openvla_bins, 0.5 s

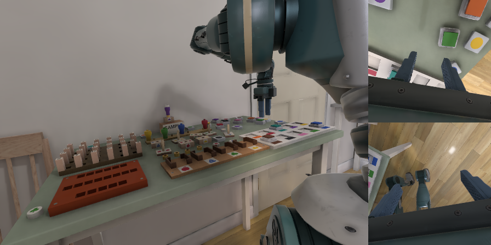R 712 -197 492, 10 98 20, 93 -2 -37, 110. L 369 -41 786, 10 98 20, 77 -20 61, 48. Base. Camera 211, -10 -98 -20

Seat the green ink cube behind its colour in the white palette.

128 128 128 128 128 128 255 130 129 163 127 107 124 111 128 128 128
